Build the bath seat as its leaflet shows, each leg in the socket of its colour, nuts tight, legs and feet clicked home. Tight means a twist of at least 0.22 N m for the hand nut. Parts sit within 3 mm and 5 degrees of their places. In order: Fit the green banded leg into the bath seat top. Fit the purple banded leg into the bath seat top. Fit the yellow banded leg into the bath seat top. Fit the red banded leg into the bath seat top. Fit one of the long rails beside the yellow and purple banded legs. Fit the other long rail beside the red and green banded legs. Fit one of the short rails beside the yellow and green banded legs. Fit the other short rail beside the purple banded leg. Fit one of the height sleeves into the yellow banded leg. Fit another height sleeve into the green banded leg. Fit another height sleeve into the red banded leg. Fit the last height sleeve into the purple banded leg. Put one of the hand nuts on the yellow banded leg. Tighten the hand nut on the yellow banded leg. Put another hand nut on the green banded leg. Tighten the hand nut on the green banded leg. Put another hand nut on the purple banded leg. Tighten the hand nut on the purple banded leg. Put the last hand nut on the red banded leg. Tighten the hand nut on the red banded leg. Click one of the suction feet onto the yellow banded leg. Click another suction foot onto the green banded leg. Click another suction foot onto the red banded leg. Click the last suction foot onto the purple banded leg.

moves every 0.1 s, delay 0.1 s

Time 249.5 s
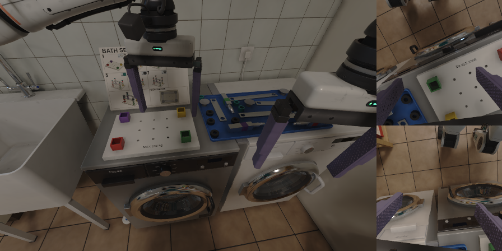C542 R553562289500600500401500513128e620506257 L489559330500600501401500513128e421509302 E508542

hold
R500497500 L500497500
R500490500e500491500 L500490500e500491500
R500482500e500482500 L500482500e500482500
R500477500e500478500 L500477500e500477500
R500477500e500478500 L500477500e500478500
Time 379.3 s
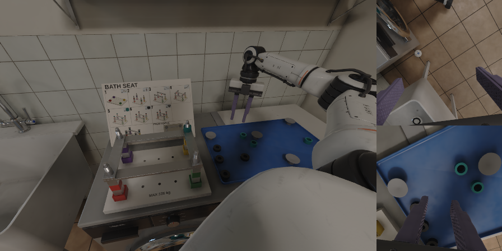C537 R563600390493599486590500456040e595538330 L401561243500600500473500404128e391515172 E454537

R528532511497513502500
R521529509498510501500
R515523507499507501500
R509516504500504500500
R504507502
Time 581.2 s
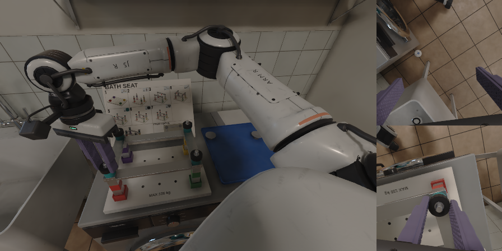C537 R444586315500600500409500541036e517515336 L401561243499600500473500404128e391515172 E454537

R501501500500552500500
R501501500500552500500
R501501500500552500500
R501500500500552500500
R501500500500552500500e500489495
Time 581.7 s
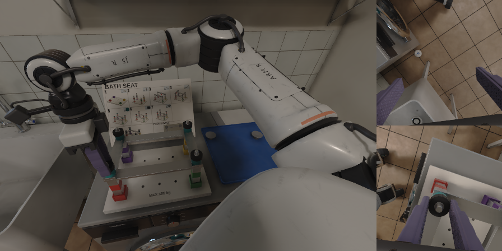C537 R444586315500600500484500599036e517511334 L401561243500600500473500404128e391515172 E454537

R501500500500552500500
R501500500500551499500
R501500500500551499500
R501500500500552500500
R501500500500552500500e500488494
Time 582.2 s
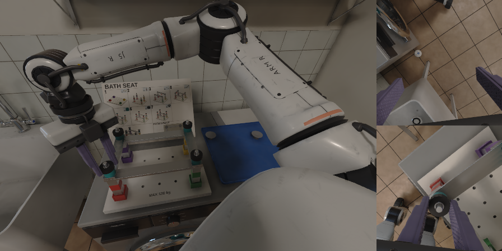C537 R445586315500600500573500568036e517506331 L401560243500600500473500404128e391515172 E454537

R501500500500552500500
R500500500500552500500
R500500500500552500500
R500500500500552500500e498488491
R500500500500551500500
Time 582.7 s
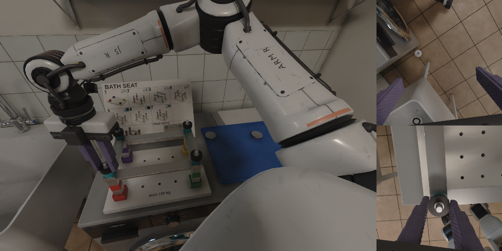C537 R445587315500600500597500477036e516499327 L401561243499600500473500404128e391515172 E454537

R500500500500551500500
R500500500500552500500
R500500500500551500500e497486487
R500500500500545500500
R500501499500539500500e493480477
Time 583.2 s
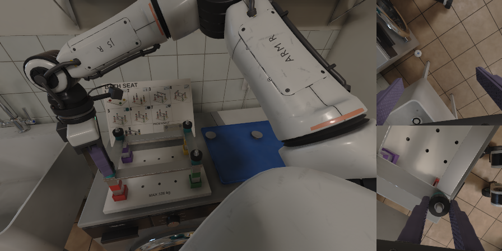C537 R445587315500600500539500408036e515493322 L401561243499600500473500404128e391515172 E454537

R500501499500532500500e487470459
R500500500500519500500e489478467
hold
hold
hold
